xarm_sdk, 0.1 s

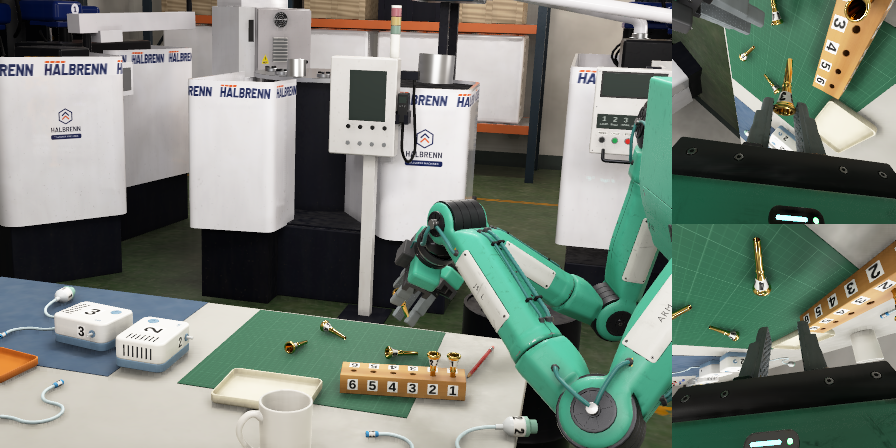R 560 -123 91, 53 40 -75, -60 80 0, 30. L 569 19 186, 42 -53 -74, 9 83 -54, 23. Base. Camera 528 1440 647, 11 -97 -24, -99 -12 3
right.set_servo_cartesian([559.8, -123.0, 90.7, 179.9, 41.4, -142.8])
right.set_gripper_position(229)
left.set_servo_cartesian([569.0, 19.1, 186.2, -143.7, 23.3, -169.9])
left.set_gripper_position(180)
base.move(0.0, 0.0, 0.0)

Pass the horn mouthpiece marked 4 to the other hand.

right.set_servo_cartesian([550.3, -136.1, 79.7, 180.2, 40.2, -146.7])
left.set_servo_cartesian([551.7, 21.3, 176.6, -150.4, 30.0, -176.3])
left.set_gripper_position(3)
base.move(0.0, -0.1, 0.0)
